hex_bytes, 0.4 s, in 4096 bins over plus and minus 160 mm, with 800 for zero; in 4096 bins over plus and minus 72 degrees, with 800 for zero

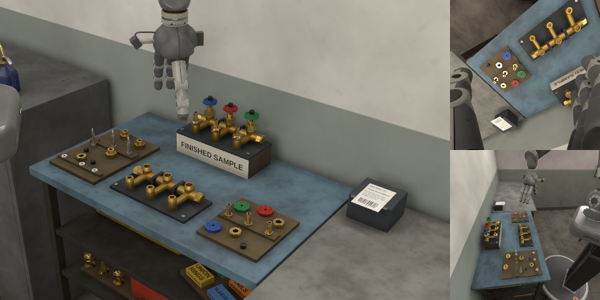R -104 563 1308, 0 100 0, -24 0 97, 152, tips 0 -92 176, 30 90 178, 0 90 178, -30 90 178. Base. Camera 917, 1 48 88, 100 -2 0

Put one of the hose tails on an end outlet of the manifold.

7FD7FB9978008008000008008008008008008008008008008008008008028007FD
